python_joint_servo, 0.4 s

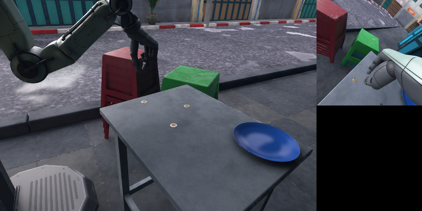R joints 14 9 121 18 -101 -25, 550 -42 867, -7 -2 -100, 94 33 -7, 4, tips 19 39 149, 21 73 150, 8 53 90, -13 48 80. Torso joints 596. Camera 260 -750 1124, 40 77 -50, 89 -45 3
arm.servo_j([0.247, 0.157, 2.111, 0.308, -1.763, -0.443])
arm.gripper.move(0.004)
arm.move_thumb(0.019, 0.039, 0.149)
arm.move_index(0.021, 0.073, 0.150)
arm.move_middle(0.008, 0.053, 0.090)
arm.move_ring(-0.013, 0.048, 0.080)
torso.move(0.596)

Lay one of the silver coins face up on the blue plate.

arm.servo_j([0.247, 0.161, 2.116, 0.308, -1.771, -0.440])
torso.move(0.554)
